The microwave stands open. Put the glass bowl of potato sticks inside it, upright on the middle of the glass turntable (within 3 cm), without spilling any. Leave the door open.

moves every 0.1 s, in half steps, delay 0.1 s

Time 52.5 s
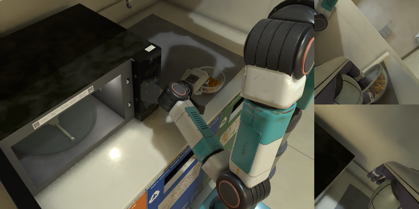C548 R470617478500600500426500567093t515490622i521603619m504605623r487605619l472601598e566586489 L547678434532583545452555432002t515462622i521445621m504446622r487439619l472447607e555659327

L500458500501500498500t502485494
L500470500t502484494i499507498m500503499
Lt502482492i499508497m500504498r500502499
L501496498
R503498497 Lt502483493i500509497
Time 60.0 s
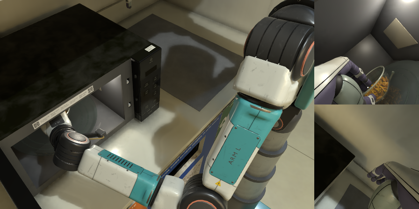C548 R470617478500600500426500567093t515490622i521603619m504605623r487605619l472601598e566587489 L431665384470583547545556430020t515470622i520433623m504436622r488431619l472439608e528647312

L528494451500494500500t500511500i501487500m500488500r499489500l501490499
L536496439500494500500t500508500r500493500l501491499
L541498429500492500500i500497500r500498500l500492499
L545500420500488500500i500501500r500501500
L548500417500488500500i500502500
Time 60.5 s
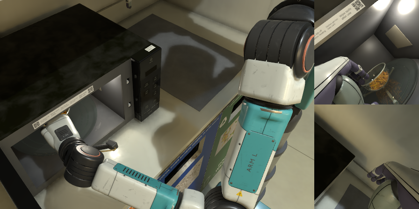C548 R470617478500600500426500567093t515490622i521603619m504605623r487605619l472601598e566587489 L439663369467583545549556433051t515484622i521415623m504420623r488418619l472420607e541646304

L547500419499488498500i500502500
L541500429499490498500i500503500
L534498441500492500500i500503500
L524498458500494500500
L516500473500496500500
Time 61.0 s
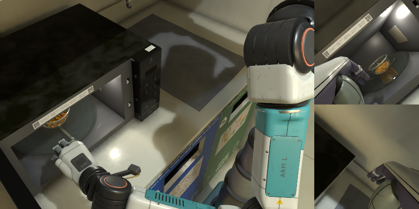C548 R470617477500600500426500567093t515490622i521603619m504605623r487605619l472601598e566587489 L451663348463583541556556438051t515485622i521419623m504420623r487419619l472418606e559644298

L509500485
L503500495
hold
hold
hold
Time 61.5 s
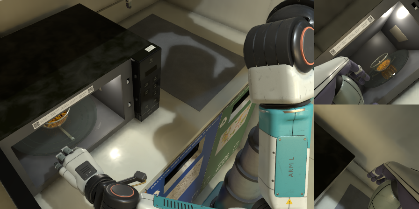C548 R470617477500600500426500567093t515490622i521603619m504605623r487605619l472601598e566587489 L453663344462583541557556439050t515485622i521420623m504420623r487419619l472418606e563643297

hold
hold
hold
hold
hold
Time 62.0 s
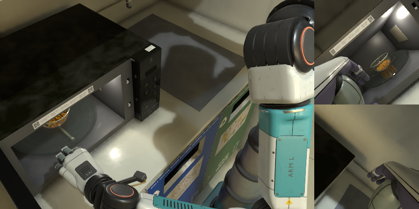C548 R470617477500600500426500567093t515490622i521603619m504605623r487605619l472601598e566587489 L453663344462583541557556439050t515485622i521420623m504420623r487419619l472418606e563643297

done
